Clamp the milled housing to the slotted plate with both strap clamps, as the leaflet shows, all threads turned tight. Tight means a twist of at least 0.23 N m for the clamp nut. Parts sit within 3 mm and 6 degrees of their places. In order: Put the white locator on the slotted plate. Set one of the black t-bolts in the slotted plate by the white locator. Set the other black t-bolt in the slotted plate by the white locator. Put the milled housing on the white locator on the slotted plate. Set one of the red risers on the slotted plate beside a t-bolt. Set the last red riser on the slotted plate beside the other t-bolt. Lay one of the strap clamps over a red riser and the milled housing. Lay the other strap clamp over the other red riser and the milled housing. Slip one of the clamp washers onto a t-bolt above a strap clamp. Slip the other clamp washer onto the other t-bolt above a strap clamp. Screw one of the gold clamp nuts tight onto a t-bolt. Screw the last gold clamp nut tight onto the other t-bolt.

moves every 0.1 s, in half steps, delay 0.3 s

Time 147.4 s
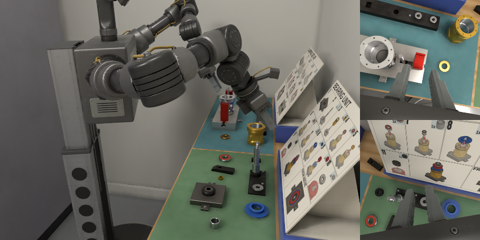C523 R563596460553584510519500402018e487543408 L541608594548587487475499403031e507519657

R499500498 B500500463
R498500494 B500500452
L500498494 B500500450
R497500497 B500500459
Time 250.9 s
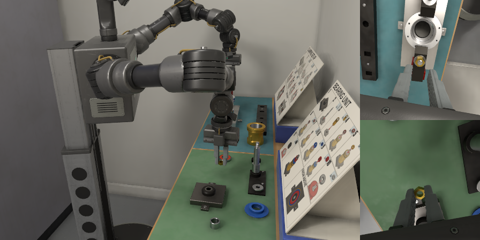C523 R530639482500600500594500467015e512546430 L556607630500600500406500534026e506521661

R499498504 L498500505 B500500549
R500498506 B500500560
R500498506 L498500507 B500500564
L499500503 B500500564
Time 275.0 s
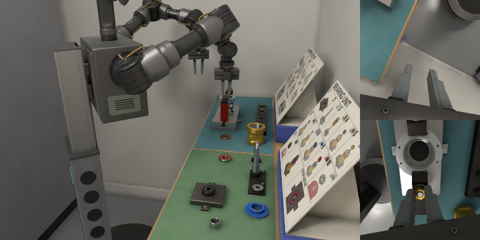C523 R550618602499600501599501484015e537529544 L521607672500600500400500499026e463521685

R498502501498610501500e500502500
R500502500499610503500e500502500
R500502500499610503500e500500500
R498502501499610503500e502504499
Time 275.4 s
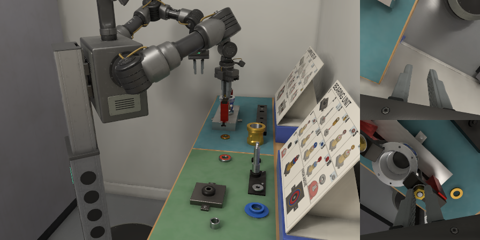C523 R550618602500600500557501418015e538532543 L521607672500600500400500499026e463521685

R498502501498610501500e500502500
R498502501498610501500e501504497
R498502501501610502500e501500497
R500502500501612502500e501498497
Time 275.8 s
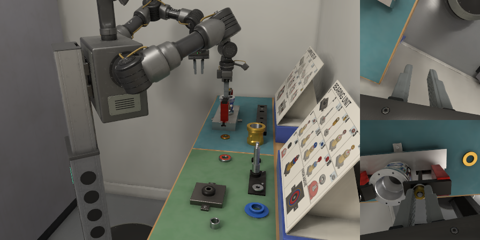C523 R550618602499600500480500402015e538532544 L521607672500600500400500499026e463521685

R500502500501610502500e503502497
R500502500501610502500e502502499
R498502501499612503500e502504499
R498502501499610503500e502504499
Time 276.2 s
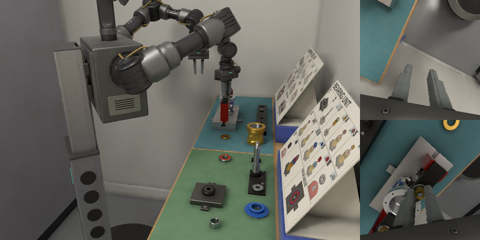C523 R550618602500600500415500447015e538531544 L521607672500600500400500499026e463521685

R498502501500610500500e501500497
R500502500500610500500e503504497
R500502500501604502500
R500502500501566502500
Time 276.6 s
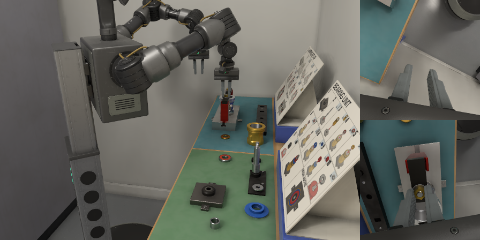C523 R550618602499600500403499524015e538532544 L521607672500600500400500499026e463521685

R500502500501526502500
hold
hold
R498502501500498500511
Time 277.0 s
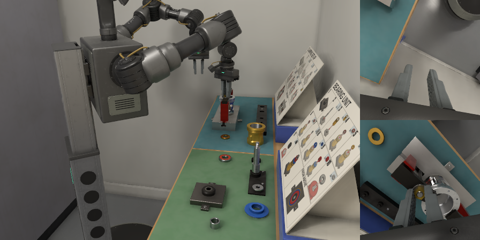C523 R550618602499600500433499574015e539534543 L521607672500600500400500499026e463521685

hold
hold
hold
R500498500501492502500
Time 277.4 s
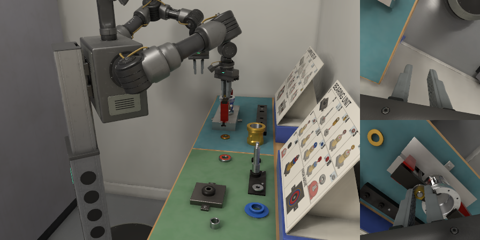C523 R550618602499600500434500575017e539534543 L521607672500600500400500499026e463521685

R500498500503456501500
R500498500502414499500e490476501
R500500500501394497500
R500498500502390499500
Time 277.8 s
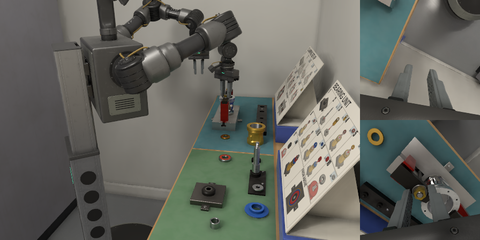C523 R549618602499600500429499571026e539534543 L521607672500600500400500499026e463521685

R500500500502390499500e486474503
R502500499502390499500
R499500498500390500500
R499498498500390500500
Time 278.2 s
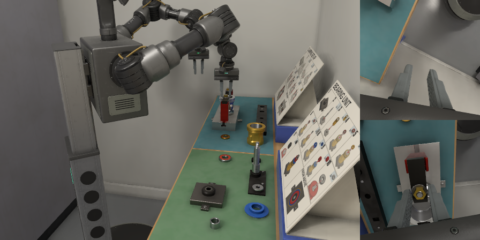C523 R549618603499600501400499502026e537529544 L521607672500600500400500499026e463521685

R500498500502390499500
R500500500502390499500
R500500500502390499500e496494501
R500500500502392499500e503502497
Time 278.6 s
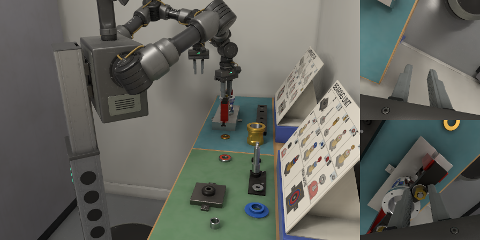C523 R550618602499600500429499430026e534524545 L521607672500600500400500499026e463521685

R500500500502390499500
R499500498502390499500e498498501
R499498498502390499500e503502497
R500500500502390499500e504504499
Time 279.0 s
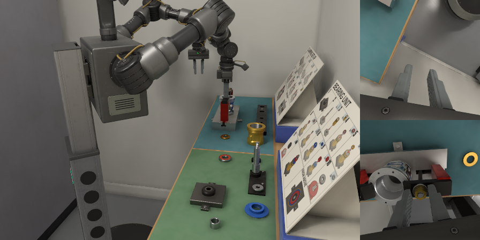C523 R550618603499600500501500400026e532523546 L521607672500600500400500499026e463521685

R500500500502390499500e501502502
R500500500502390499500e502504499
R500500500502390499500
R500500500502390499500e499498503
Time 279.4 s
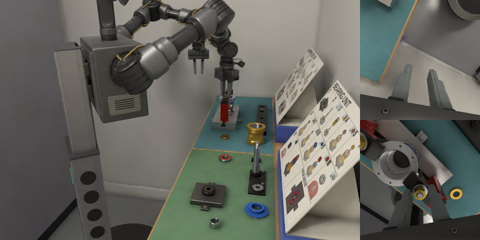C523 R550618602499600500573501432026e532522545 L521607672500600500400500499026e463521685

R499498498502390499500e504502499
R500500500502388499500e504504499
R500500500500390500500e497500503
R500500500500390500500e497498503
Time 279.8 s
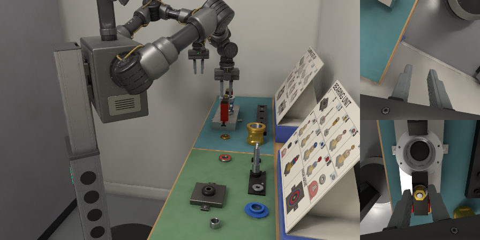C523 R549618603499600501600501505026e532522546 L521607672500600500400500499026e463521685

R500500500502390499500e500500500
R497500499502398499500e499498498
R499500498500436500500
R500498500500474500500
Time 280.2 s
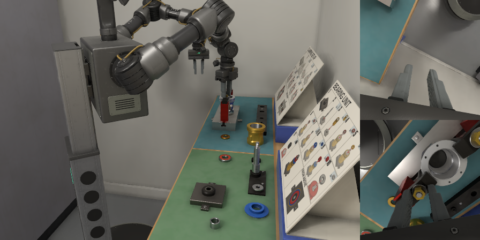C523 R550618603499600500565501576026e532522546 L521607672500600500400500499026e463521685

hold
R500500500500500500473
hold
hold
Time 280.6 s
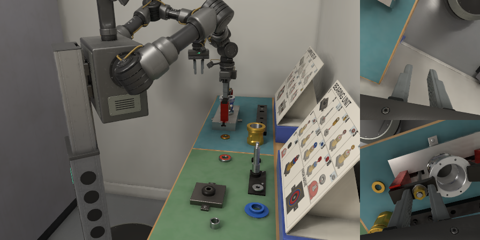C523 R549618602499600500531500595026e532522546 L521607672500600500400500499026e463521685

hold
hold
hold
hold
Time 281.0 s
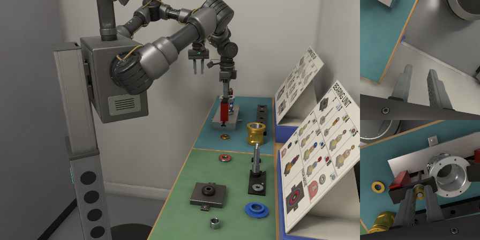C523 R550618602499600500531500595016e532522546 L521607672500600500400500499026e463521685

hold
R500500500500546500500
R500500500500590500500
R500500500498608501500
R500500500498608501500
R499500498498612501500
R497500499500612500500
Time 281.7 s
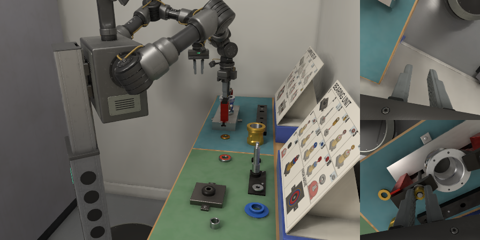C523 R550618602499600500559500581015e533524545 L521607672500600500400500499026e463521685

R497500499500610500500
R500500500499610503500
R500498500499608503500e504510501
R498500501498610501500e500502500
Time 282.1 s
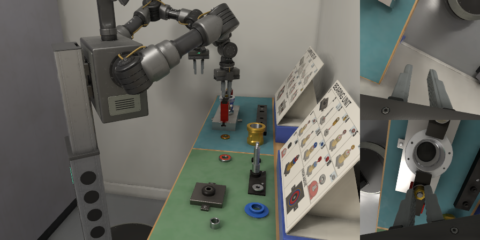C523 R550618602499600500599501514015e537529544 L521607672500600500400500499026e463521685

R498500501498610501500e500500500
R498498501500610500500e500500500
R498498501501610502500e503502497
R498498501501610502500e501498497
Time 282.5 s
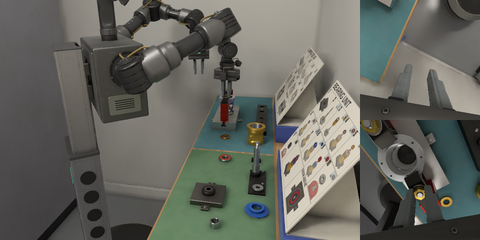C523 R550618602499600500578501438015e538532543 L522607672500600500400500499026e463521685

R498498501501610502500e501500502
R498498501500610500500e500500500
R498498501501610502500e500498500
R498498501501610502500e502502499
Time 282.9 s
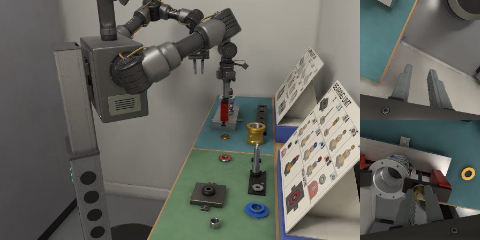C523 R550618602499600500509500400015e538532543 L522607672500600500400500499026e463521685

R498498501501612502500e501500497
R500498500501612502500e503502497
R500498500500610500500e501500497
R498498501500612500500e498494501
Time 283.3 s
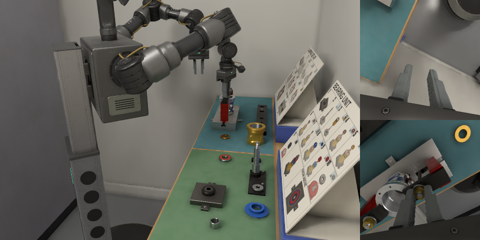C523 R550618602499600500435500424015e538532544 L521607672500600500400500499026e463521685

R498498501500610500500e499496498
R500498500500610500500e501500497
R500498500501610502500
R500498500501604502500e503502497
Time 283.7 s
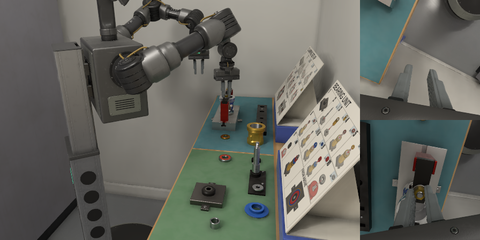C523 R550618602499600500400499495015e538532544 L522607672500600500400500499026e463521685

R500498500500566500500
R498498501500524500500
hold
hold
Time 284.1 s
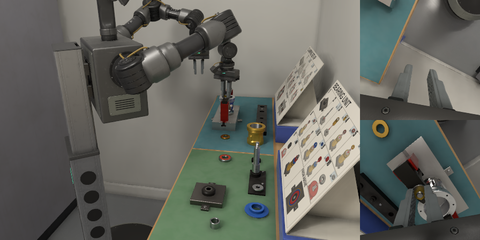C523 R550618602499600500426499568015e538533543 L522607672500600500400500499026e463521685

hold
hold
hold
R500496500
hold
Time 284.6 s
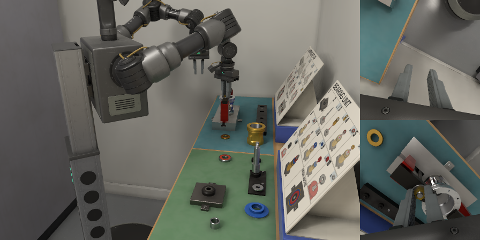C523 R550618602499600500434499575015e538532544 L521607672500600500400500499026e463521685

hold
R497496499500500500511
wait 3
R500500500
hold
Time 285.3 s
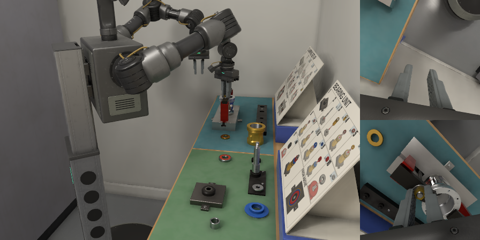C523 R550618602499600500434499575018e538532544 L522607672500600500400500499026e463521685

R500502500500476500500
R499500498502434499500e493482498
R499498498502402499500
R499498498502392499500
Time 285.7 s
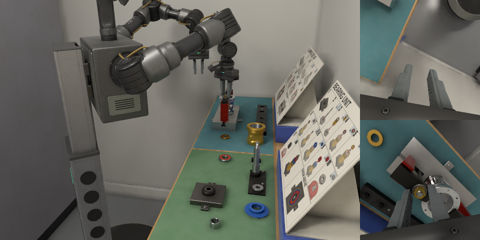C523 R549618603499600500434499575026e538532544 L521607672500600500400500499026e463521685

R500500500502390499500e485474505
R501500502502388499500
R500500500500388500500
R500498500500392500500
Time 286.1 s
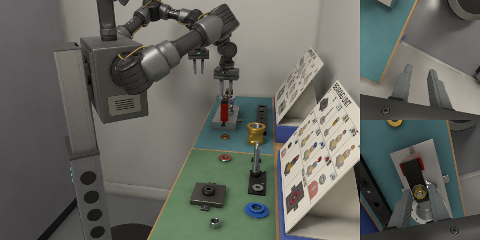C523 R549618602499600500403499524026e536528544 L521607672500600500400500499026e463521685

R499500498502390499500
R499498498502390499500e497492499
R500500500502392499500
R501500502502390499500e500500500
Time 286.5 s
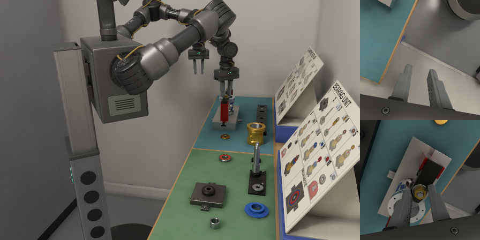C523 R550618603499600500416499446026e533523545 L521607672500600500400500499026e463521685

R500500500502388499500e502504499
R500500500502390499500e504504499
R499500498502390499500e500498500
R499500498502388499500e500500500
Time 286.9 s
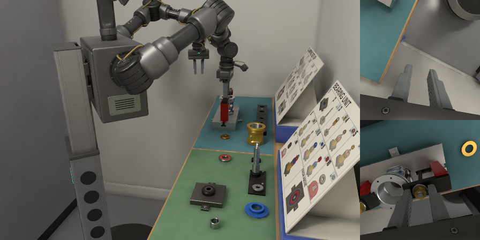C523 R550618602499600501480500402026e532522546 L521607672500600500400500499026e463521685

R500500500502390499500e499500503
R500498500502390499500e499500503
R500498500501390497500e500500500
R500500500502390499500e503504501
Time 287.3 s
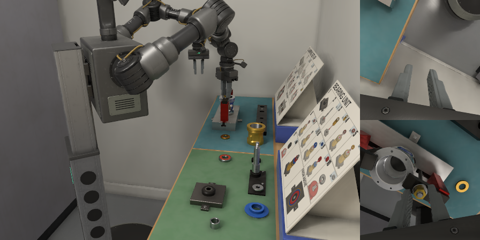C523 R549618602499600501558501418026e532522545 L521607672500600500400500499026e463521685

R500500500500390500500e499500503
R499500498500390500500e498498501
R497500499502390499500e500500500
R500500500502390499500e501500497
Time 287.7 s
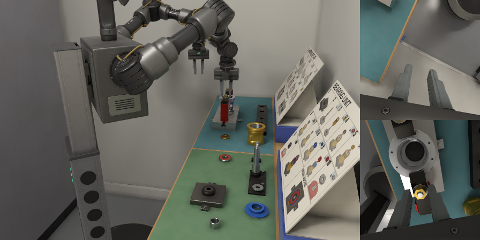C523 R550618603499600501599501485026e532522545 L521607672500600500400500499026e463521685

R500500500502390499500e500500500
R500500500502390499500e502502499
R500500500500414500500
R500498500500458500500
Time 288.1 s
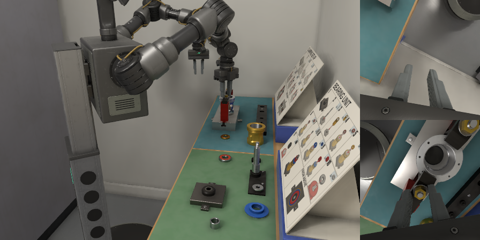C523 R549618602499600500579501561026e532522545 L521607672500600500400500499026e463521685

R500498500500488500500
hold
R500500500500500500473
hold
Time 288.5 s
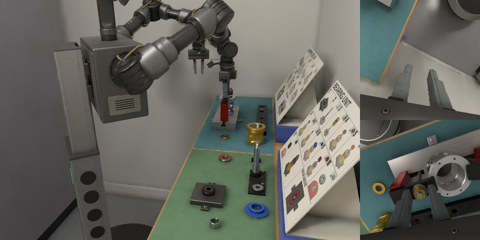C523 R550618602499600500532500595026e532522546 L521607672500600500400500499026e463521685

hold
hold
hold
hold
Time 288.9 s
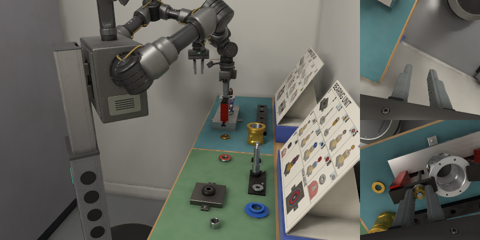C523 R550618603499600500531500595016e532521546 L521607672500600500400500499026e463521685

hold
R499500498
R499502498
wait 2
R500502500498546501500
R500502500498590501500
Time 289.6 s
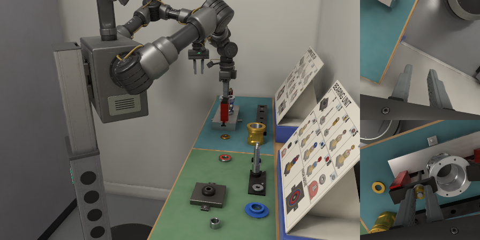C523 R549618602499600501532500595015e532521546 L521607672500600500400500499026e463521685

R500502500498608501500
R499502498498610501500
R499502498498610501500
R499502498498610501500
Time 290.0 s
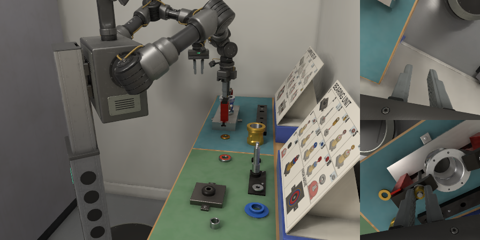C523 R549618603499600500560500580015e533523545 L521607672500600500400500499026e463521685

R499502498499610503500
R500502500501610502500
R500502500499610503500e506512498
R497502499499612503500e499500503
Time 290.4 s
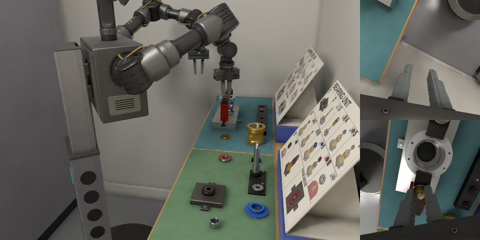C523 R550618602500600500599500513015e536529544 L521607672500600500400500499026e463521685

R497502499498610501500
R497502499498610501500e501502502
R500502500499610503500e500498500
R500502500499612503500e499498498
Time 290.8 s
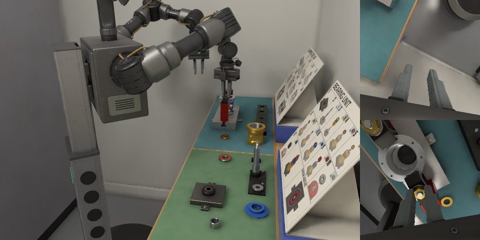C523 R550618602499600501578501437015e538531543 L521607672500600500400500499026e463521685

R498502501499610503500e500502500
R498502501498608501500e501504497
R499502498500610500500e501500497
R499500498501612502500e502500499
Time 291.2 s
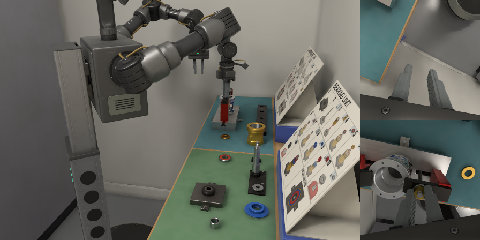C523 R550618602499600500508500400015e538532544 L521607672500600500400500499026e463521685

R500500500499612503500e500502500
R500500500499610503500e500500500
R500500500499610503500e502504499
R500500500499610503500e500500500
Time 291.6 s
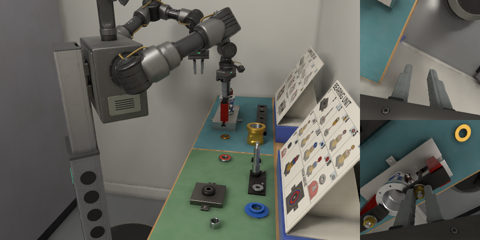C523 R549618602500600501434500425015e538532543 L521607672500600500400500499026e463521685

R500500500499610503500e500500500
R499500498499612503500e500500500
R499500498499612503500e503506501
R499500498499604503500e502504499
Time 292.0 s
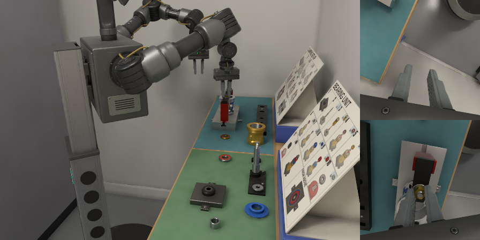C523 R549618603500600501400500495015e538532543 L521607672500600500400500499026e463521685

R500500500501568502500
R500500500501528502500
R500500500500496500500
hold
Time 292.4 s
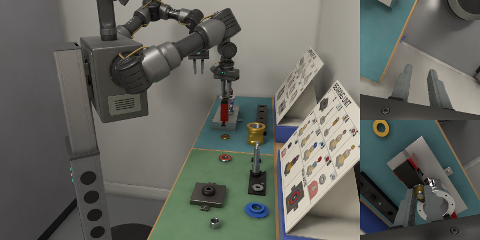C523 R549618603499600500425499566016e538532543 L521607672500600500400500499026e463521685

hold
hold
hold
R499500498500508500500
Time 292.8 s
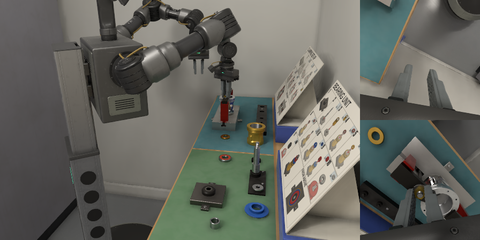C523 R549618603499600500431500572015e538532544 L521607672500600500400500499026e463521685

R499500498500520500500
R500500500500530500500
R500500500500530500500
R500500500500520500500
hold
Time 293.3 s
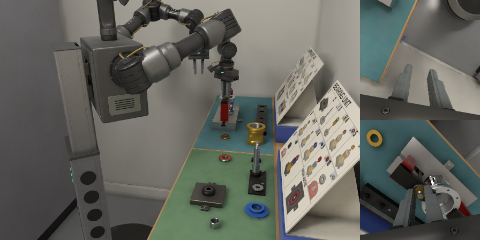C523 R549618602500600500437500578015e538533543 L521607672500600500400500499026e463521685

hold
R500500500500504500510
hold
hold
